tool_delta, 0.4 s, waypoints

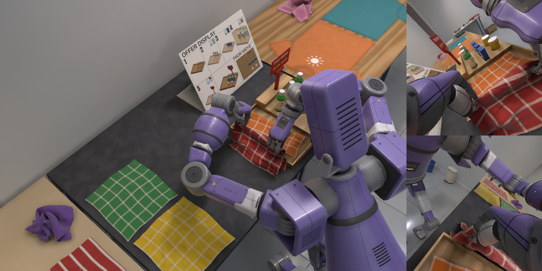R 255 1171 908, 0 100 0, -66 0 -75, 0, tips 17 49 123, 21 65 124, 4 55 126, -13 56 122. L 120 1171 1026, 0 100 0, -66 0 -75, 0, tips 16 -43 122, 20 -57 125, 4 -55 124, -12 -52 122. Base. Camera 1256, -2 77 64, 100 3 0

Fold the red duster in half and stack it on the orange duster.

R500468508500500500500t500517491i500493498m501491496r500500500 L499468507500500500500t502484493i500513495m501504498r500499500 B500500500
